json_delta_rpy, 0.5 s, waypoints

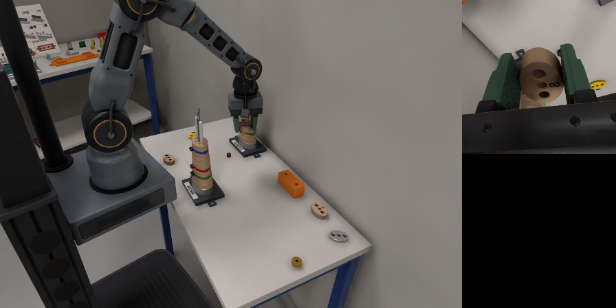R 446 -86 210, 1 0 -100, -87 49 -1, 43. Base. Camera -155 -781 723, 51 65 -56, 79 -62 0

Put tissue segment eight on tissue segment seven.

{"arm": {"position": {"x": -105.0, "y": 16.0, "z": 128.9}, "rotation": {"roll": 0.0, "pitch": 0.4, "yaw": 17.2}, "grip": 0.40}}
